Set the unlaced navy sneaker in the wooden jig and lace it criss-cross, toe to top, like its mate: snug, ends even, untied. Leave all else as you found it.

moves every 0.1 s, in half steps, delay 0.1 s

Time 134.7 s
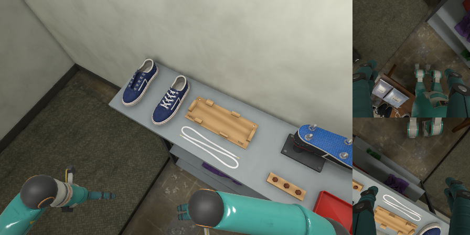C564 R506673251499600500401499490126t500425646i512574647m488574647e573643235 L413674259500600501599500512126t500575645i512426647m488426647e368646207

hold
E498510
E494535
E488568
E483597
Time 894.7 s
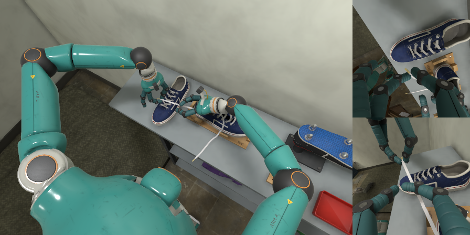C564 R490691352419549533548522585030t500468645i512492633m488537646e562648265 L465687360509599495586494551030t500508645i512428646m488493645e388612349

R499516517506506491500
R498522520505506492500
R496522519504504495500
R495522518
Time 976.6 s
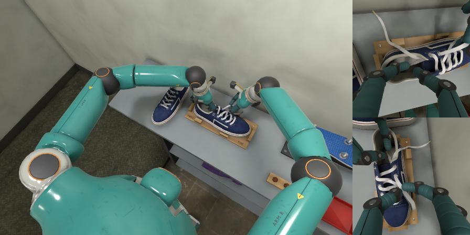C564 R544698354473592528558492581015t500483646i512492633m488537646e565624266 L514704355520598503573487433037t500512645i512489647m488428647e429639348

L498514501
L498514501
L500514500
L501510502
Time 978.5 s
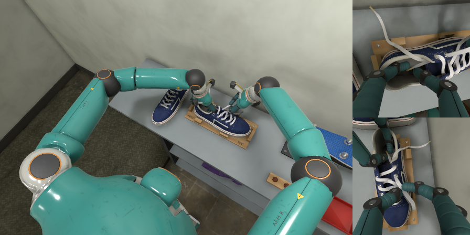C564 R544698354473592528558493581015t500483646i512492633m488537646e565624266 L514708356520598502573487433034t500511644i512492646m488428647e429641348

hold
hold
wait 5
Rt500496499
hold
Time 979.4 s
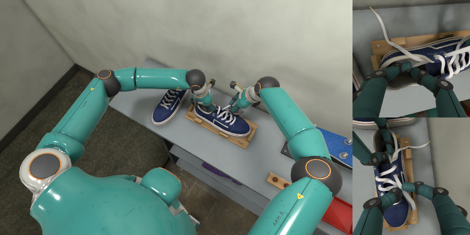C564 R544698354473592528558492581015t500483645i512492633m488537646e566624266 L514708356520598503573487433030t500507644i512493646m488428647e429641348

Rt500495500
Rt500494500
Rt500493501
Rt500494500
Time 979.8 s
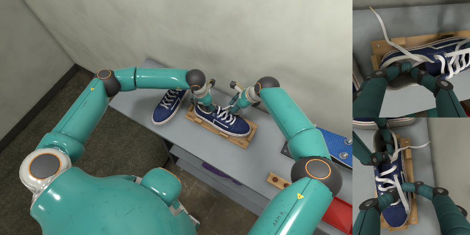C564 R544698354473592528558492581021t500477645i512492633m488537646e565624266 L514708356520598503573487433030t500507644i512493646m488428647e429641348

Rt500493500
Rt500494500
hold
hold
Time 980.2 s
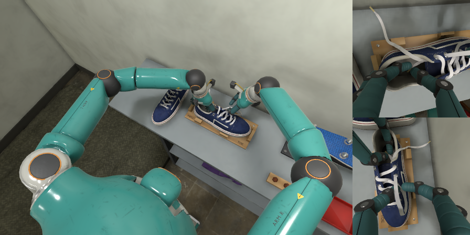C564 R544698354473592528558492581029t500469645i512492633m488537646e565624266 L514708356520598503573487433030t500507644i512493646m488428647e429641348

hold
R498496497
R499490491
R500484486499502503500
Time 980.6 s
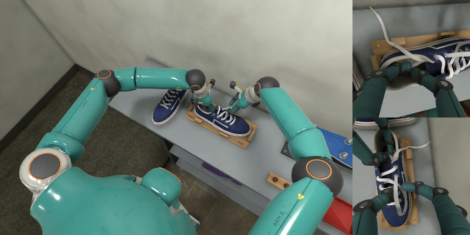C564 R543697353473592528558492581030t500468645i512492633m488537646e566623266 L514708356520598503573487433030t500507644i512493646m488428647e429641348

R502482480499504506500
R506480472496510509500e523480476 L498498501
R510482467494516516500e526482469 L497494502
R514484463491520520500 L493486504
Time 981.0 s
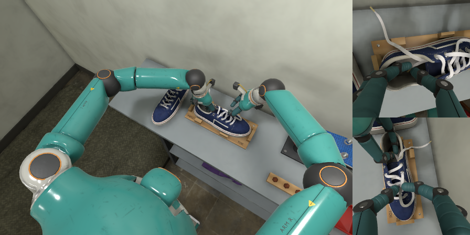C564 R544693348468590528564499577030t500468645i512492633m488537646e571619260 L513707356520598503573487433030t500507644i512493646m488428647e428641348

R516486461491524523500 L492480505
R516486461492524524500 L488474508
R516486461492524524500 L485468510
R517488463491524523500 L478460510502500506500
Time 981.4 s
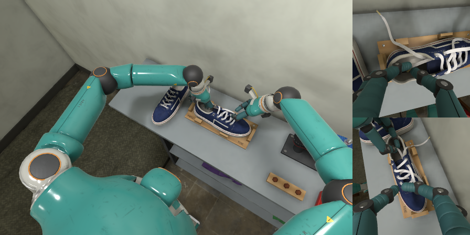C564 R548690339458586529576515564030t500468645i512492633m488537646e578619251 L511702357520598503573487433030t500507644i512493646m488428647e425638349

R513488465492522521500 L471452511503500512500
R511490472494516516500 L464440511505502518500
R508492483496510512500 L458434508506502527500
R505496492497506507500 L456432509506502532500
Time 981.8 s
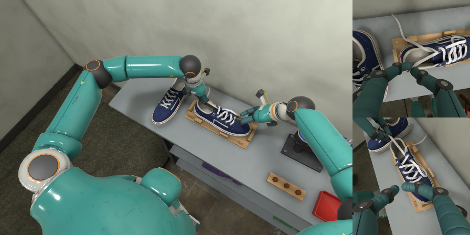C564 R550687333451582531580528553030t500468645i512492633m488537646e582619244 L503689360507600506573499432029t500507644i512493646m488428647e425628351

L458434508506502532500
L459438507506502527500
R498500501 L461446506505502523500
L467460507502502515500
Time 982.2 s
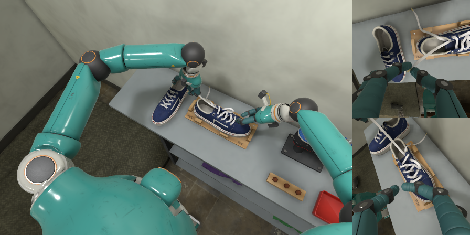C564 R550687333451581531581529551030t500468645i512492633m488537646e582619244 L494676361487599510571516431029t500507644i512493646m488428647e427619350

L474474507
L478482507500500504500
R500500500 L482484505
L486488504
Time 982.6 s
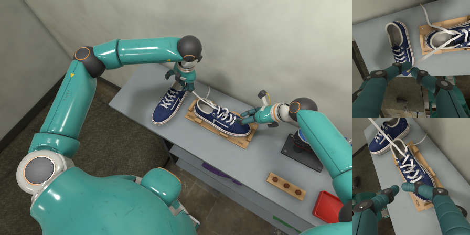C564 R550687333451581531581529552030t500468645i512492633m488537646e582619244 L489671362483598511570520431029t500507644i512493646m488428647e424616351

L489492502
hold
hold
hold
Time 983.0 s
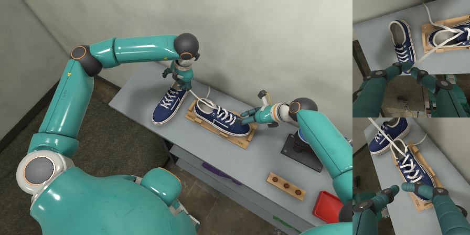C564 R550687333451581531581528552030t500468645i512492633m488537646e582619244 L487670363483598511570520431029t500507644i512493646m488428647e423615351

hold
hold
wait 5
L498498501
L494494502
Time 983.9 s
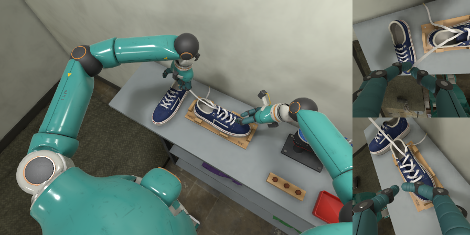C564 R550687333451581531581528552030t500468645i512492633m488537646e582619244 L487670363483598511570520431029t500507644i512493646m488428647e423615351

L490492504
L488490503
L488490503
L486488504
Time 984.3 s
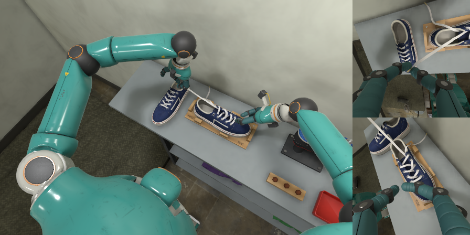C564 R550687333451581531581528552030t500468645i512492633m488537646e582619244 L485668363483598511570520431029t500507644i512493646m488428647e420614351

L486488504
L488490503
L489492502
L492494503
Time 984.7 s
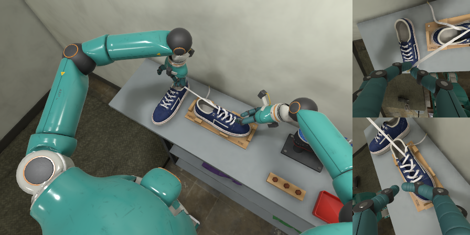C564 R550687333451581531581529552030t500468645i512492633m488537646e582619244 L482666364483598511570520431029t500507644i512493646m488428647e418613351

hold
hold
L500500500
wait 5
L497498499
L496498500
L494496502
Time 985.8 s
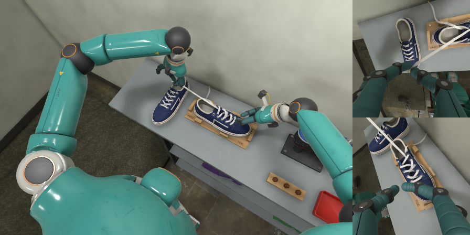C564 R550687333451581531581529552030t500468645i512492633m488537646e582619244 L481665364483598511570520431029t500507644i512493646m488428647e417613351

L494494502
L494494502
hold
L498498501
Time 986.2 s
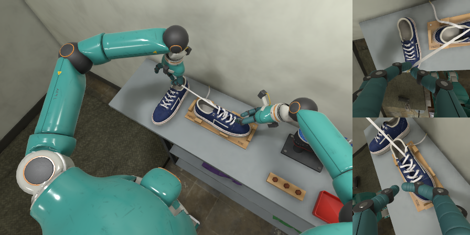C564 R550687333451581531581528552030t500468645i512492633m488537646e582619244 L480664365483598511570520431029t500507644i512493646m488428647e416612351

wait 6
L498498501
L496498500
L496496500e492488498
L496496500e493482497
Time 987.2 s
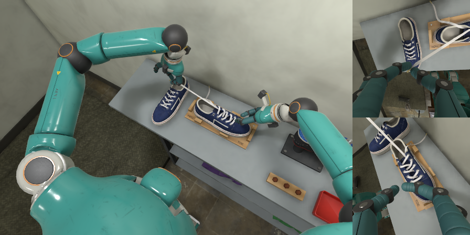C564 R550687333451581531581528552030t500468645i512492633m488537646e582619244 L479664365483598511570520431029t500507644i512493646m488428647e415611351

hold
hold
hold
R500500500
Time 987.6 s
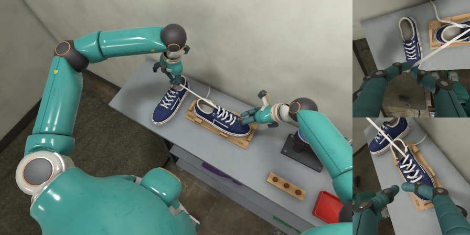C564 R550687333451581531581529552030t500468645i512492633m488537646e582619244 L479664365483598511570520431029t500507644i512493646m488428647e415610351

L500500500
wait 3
L497508502498500497500
R498500501 L492520503496500493500
R490496506503498501500 L483536504492500488500
